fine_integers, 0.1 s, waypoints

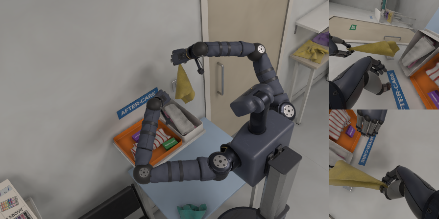R 597 -29 768, 60 -45 -67, 53 84 -9, 0, tips 16 42 123, 21 57 125, 4 55 125, -13 52 121, -27 54 110. L 545 179 634, 68 1 -74, -5 100 -4, 34, tips 15 -23 125, 21 -71 125, 4 -72 125, -13 -72 122, -27 -74 109. Base. Camera -460 776 1763, 60 -37 -71, -63 -77 -13
59689,-2881,76773,5984,22528,-3878,0,1614,4191,12257,2107,5720,12471,372,5484,12451,-1275,5210,12149,-2727,5364,10957,54497,17866,63389,-814,23971,-222,3381,1525,-2266,12457,2090,-7137,12532,388,-7156,12518,-1259,-7194,12154,-2713,-7389,10911,0,0,0

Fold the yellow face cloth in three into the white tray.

59738,-2816,76846,5981,22529,-3887,0,1621,4781,12096,2078,5263,12321,397,5373,12396,-1275,5263,12148,-2732,5443,10957,52773,17339,61389,-533,23433,-221,3601,1547,-2117,12456,2089,-7249,12531,391,-7268,12516,-1257,-7300,12151,-2718,-7497,10909,-72,0,-2
